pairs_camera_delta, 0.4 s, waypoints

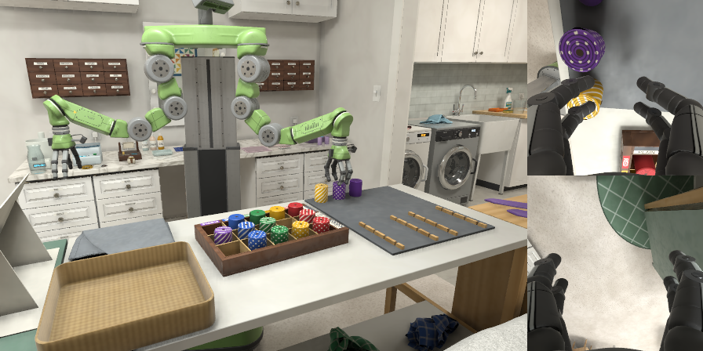R -788 -20 1418, 2 96 27, 13 27 -95, 126, tips 18 -74 147, 18 74 147, -18 74 147, -18 -74 147. L 310 18 1472, 0 96 26, 45 23 -86, 50, tips 19 33 146, 18 -33 146, -18 -34 147, -18 34 147. Base. Camera 535, -1 -96 -27

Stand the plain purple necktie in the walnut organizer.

R: position x=+0 y=+0 z=+0 thumb thumb_x=+0 thumb_y=+0 thumb_z=+0 index index_x=+0 index_y=+0 index_z=+0 middle middle_x=+0 middle_y=+0 middle_z=+0 ring ring_x=+0 ring_y=+0 ring_z=+0 | L: position x=+104 y=-25 z=+96 rotation rx=+0.4 ry=+0.1 rz=-0.4 grip=+1 thumb thumb_x=+0 thumb_y=+1 thumb_z=+0 index index_x=+0 index_y=+0 index_z=+0 middle middle_x=+0 middle_y=+0 middle_z=+0 ring ring_x=+0 ring_y=+0 ring_z=+0 | base forward=+0 left=+0 turn_left=+0.0
